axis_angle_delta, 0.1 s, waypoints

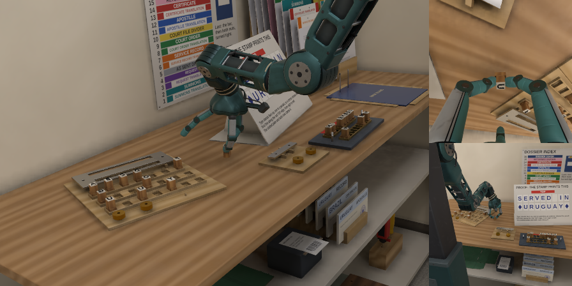R 540 -71 50, 15 8 -99, 15 98 10, 81, tips 0 -16 152, 14 8 149, -99 57 134. Base. Camera -237 947 519, 59 -74 -34, -80 -60 -8

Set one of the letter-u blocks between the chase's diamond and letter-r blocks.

position: 0.1 -0.1 -1.3; gripper: 6.6; thumb: 0.0 0.6 -0.3; index: -0.6 -0.3 -0.3; middle: 0.0 0.0 0.0
base: 0.0 0.0 0.0
